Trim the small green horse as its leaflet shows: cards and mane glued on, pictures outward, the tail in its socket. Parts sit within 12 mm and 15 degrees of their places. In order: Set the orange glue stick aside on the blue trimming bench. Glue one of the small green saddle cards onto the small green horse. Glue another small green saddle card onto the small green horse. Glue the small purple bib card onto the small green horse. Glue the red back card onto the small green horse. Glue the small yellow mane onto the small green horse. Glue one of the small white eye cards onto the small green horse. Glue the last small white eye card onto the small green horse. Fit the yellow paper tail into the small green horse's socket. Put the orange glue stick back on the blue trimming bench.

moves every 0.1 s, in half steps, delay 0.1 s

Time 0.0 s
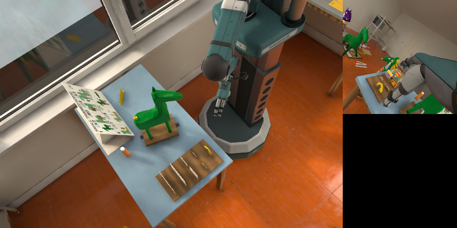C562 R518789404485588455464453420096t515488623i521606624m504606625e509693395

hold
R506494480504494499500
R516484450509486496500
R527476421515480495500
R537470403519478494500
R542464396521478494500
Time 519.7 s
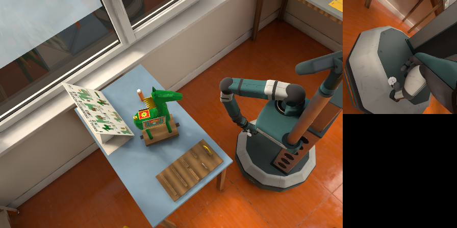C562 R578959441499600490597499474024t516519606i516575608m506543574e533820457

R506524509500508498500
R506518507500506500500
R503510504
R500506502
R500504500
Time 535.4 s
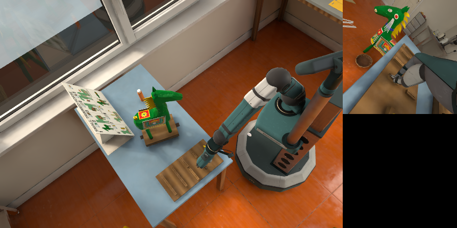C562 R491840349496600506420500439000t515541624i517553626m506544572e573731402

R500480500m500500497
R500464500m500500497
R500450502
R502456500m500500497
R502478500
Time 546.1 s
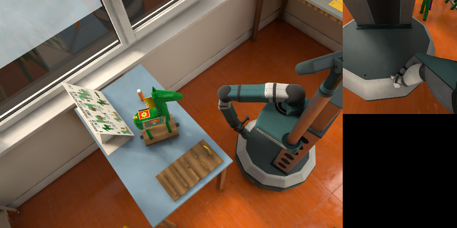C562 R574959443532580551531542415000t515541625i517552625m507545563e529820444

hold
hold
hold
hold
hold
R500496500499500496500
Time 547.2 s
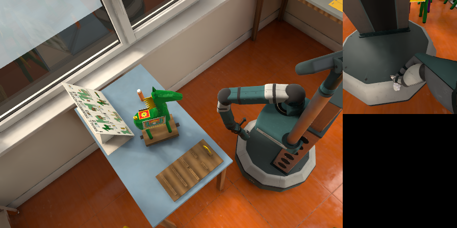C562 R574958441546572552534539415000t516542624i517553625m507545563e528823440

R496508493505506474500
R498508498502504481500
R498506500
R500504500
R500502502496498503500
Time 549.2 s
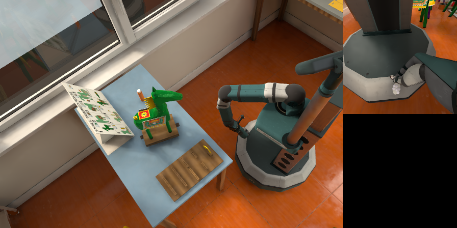C562 R572959445543577547537532413000t516542624i517553625m507545563e530823446

hold
R500500498502502500500
R497500495509510496500
R492502491517520494500
R490504492521526494500
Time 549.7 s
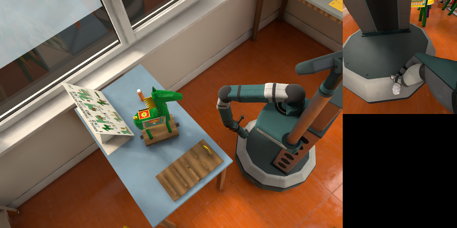C562 R572959444546575548534535413000t516542624i517553625m507545563e530824445

R493504493519524494500
R495502497512514498500
R500502500
R500500502498500502500
R501500504497498505500
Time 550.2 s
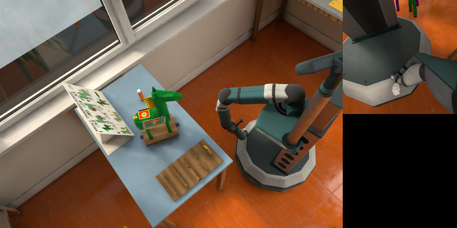C562 R571960443556567549522545414000t516542624i517553625m507545563e530825443

R500498508496496509500
R498498511494496511500
R498498511496496511500
R498498511496496509500
R498498511496496509500
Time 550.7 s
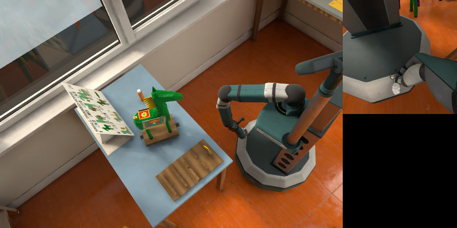C562 R570959445549572548521544413000t516542624i517553625m507545563e530823447

R498500511498496509500
R496500509497496507500
R498498509497496507500
R498498511497498507500
R498500509499498504500
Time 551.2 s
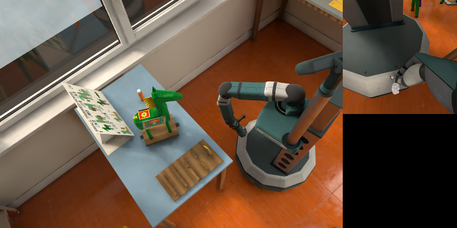C562 R569959448542577548521543412000t516542624i517553625m507545563e531820451

R499500504498498502500
hold
hold
hold
R496500503500500502500
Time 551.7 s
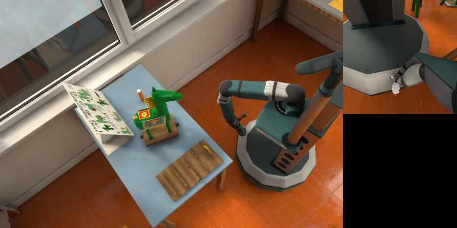C562 R569959449539579547521542412000t516542624i517553625m507545563e531819453

R495500507
R496500509498498502500
R498500509499498504500
R497500507499498504500
R497500507
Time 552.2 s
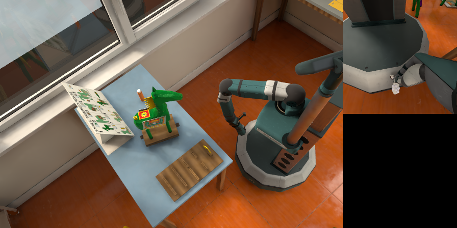C562 R568959451537580547521542412000t516542624i517553625m507545563e532819455

hold
R498500502500500502500
hold
hold
hold
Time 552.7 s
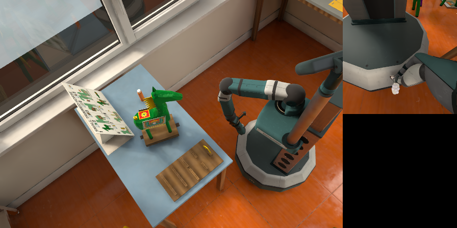C562 R568959452535581547520542412000t516542624i517553625m507545563e532818456

hold
hold
hold
hold
hold
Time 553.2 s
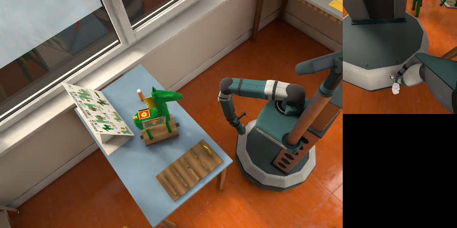C562 R568959452535581547520542412000t516542624i517553625m507545563e532818456

hold
hold
hold
hold
hold
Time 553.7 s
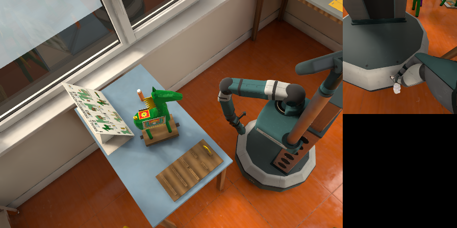C562 R568959452535581547520542412000t516542624i517553625m507545563e532818456

hold
hold
hold
hold
hold
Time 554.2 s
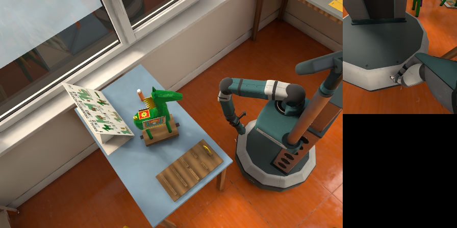C562 R568959452535581547520542412000t516542624i517553625m507545563e532818456

hold
hold
R498474500500502500500
R494446501504506499500
R488424502511518502500
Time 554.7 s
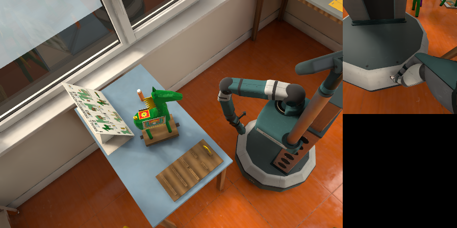C562 R567957452536581547520542412000t516542624i517553625m507545563e532816456

R484416503517530503500
R482426502521542502500
R481442498523548503500
R479456496524550505500
R477466497522550506500
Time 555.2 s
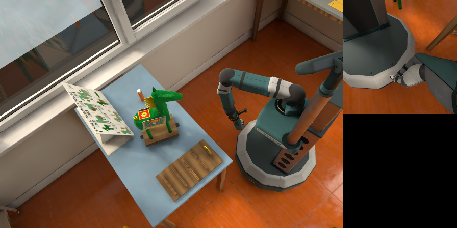C562 R564937452548575546492556418000t516542624i517553625m507545563e531795456

R475474499520550506500
R475478497518550507500
R473476495518550507500
R469474496516552507500
R467468497516552507500
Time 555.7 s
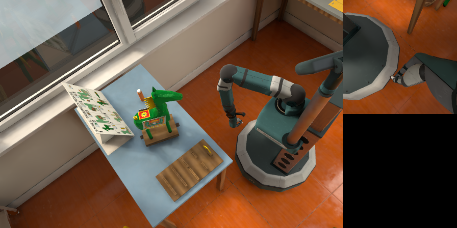C562 R557929451563571533454568443000t516542624i517553625m507545563e532785454

R466464493514552507500
R463460491512552508500
R463454491511552506500
R461448490509554506500
R460442486509554506500
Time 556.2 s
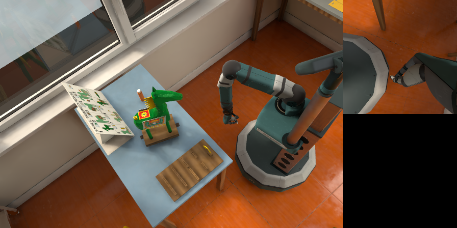C562 R548919448569572509430569481000t516542624i517553625m507545563e535773451

R460436484507554507500
R462432483507554505500
R461426481505554505500
R465420477505554505500
R468416474503554504500
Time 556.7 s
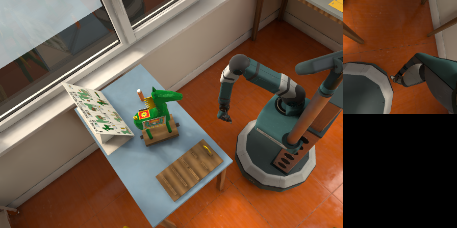C562 R536901442561576480428564524000t516542624i517553625m507545563e543756445

R470416473503554504500
R470416471503554504500
R471416469501554504500
R473418467501554504500
R472418465501554504500
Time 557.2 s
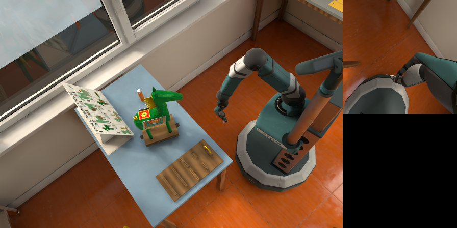C562 R527878433540580455447560559000t516542624i517553625m507545563e558737436

R474418462499554504500
R476418460499554504500
R477418458497554505500t501510497i501489496
R477416456496554503500
R478416453496554503500
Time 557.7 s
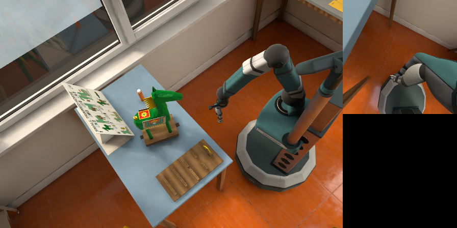C562 R519857424512581442477559577000t516542624i517553625m507545563e577726428

R480416451495554503500
R480418451495554503500
R480422451495554503500
R474430452493554504500
R464440454492554502500
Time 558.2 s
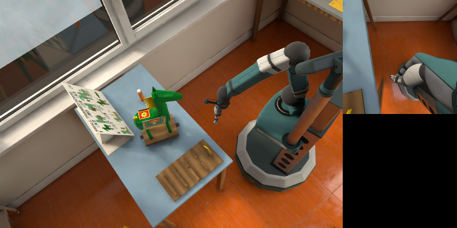C562 R512832410475578442519563576000t515542625i516553626m507545563e593720424

R444456454492554502500
R425476454494552499500
R414506456494546499500
R410538461494540499500
R431558471496530501500
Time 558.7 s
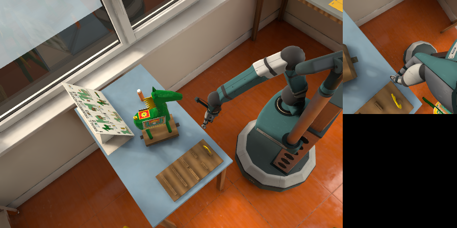C562 R494823398449574457551567554000t515542625i516553626m507545563e584723420

R455566481498518500500
R478558490498510502500
R491548496
R498536500
R502526502500502500500
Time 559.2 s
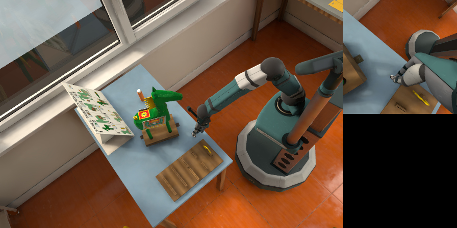C562 R482838394443574464560568543000t515542625i516553626m507545563e568731415

R502514502
hold
hold
hold
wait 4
R498506502
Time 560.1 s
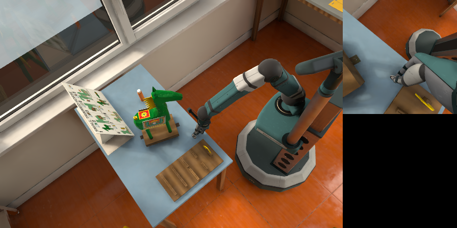C562 R482842394442574465560568543000t515542625i516553626m507545563e566732414

R498512502
hold
R500502500
R500500500
hold
hold
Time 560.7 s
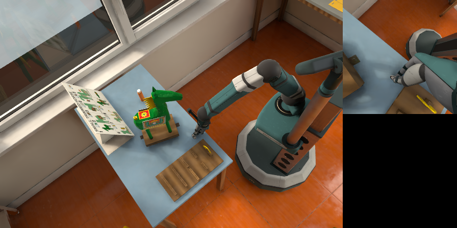C562 R482844394442574465560568543000t515542625i516553626m507545563e565732414

R500498502t501508497i501491497
R502498502t500503499i500497499
R503496504t500499500i500501500
R503496504t500497500i499503500
R505496505t500495500i499505500
R507498507t500491499i499508499m500499505
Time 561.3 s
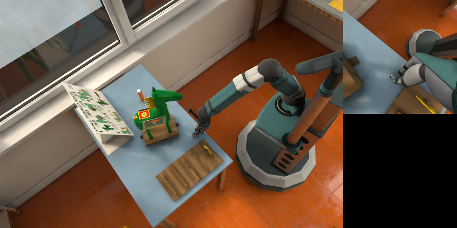C562 R482843395442574465560568543000t515540625i516555626m507545563e566732415

R508496509t500493500i499506500m500499504
R508494511t500496500i499503500m500499508
R508488509m500500505
R505480505i500499500
R502470502m500500502
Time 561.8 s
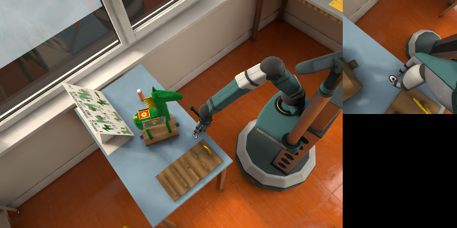C562 R485841397442574465560568543005t515532624i515561626m507543570e569730416

R500462500m500500502
R498474498
Rm499500502
hold
hold
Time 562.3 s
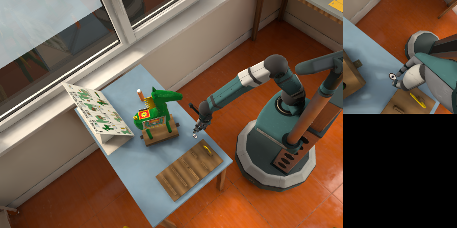C562 R484835397442574465560568543005t515532624i515561626m506543573e572728416

Rm500500501
hold
R506500499
R527500492502498491500
R550506486503498485500
R570522482506496478500
R584538481507496474500
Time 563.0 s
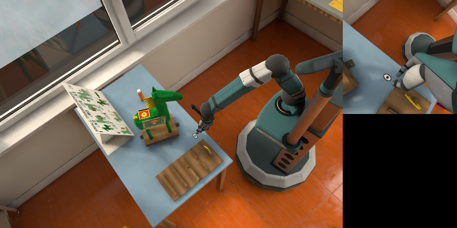C562 R490836395447577465563564544005t515532624i515561626m506543574e574728416

R589546484509496474500
R591546488511496473500
R593544493511496473500
R591540498511496473500
R582534502511494475500
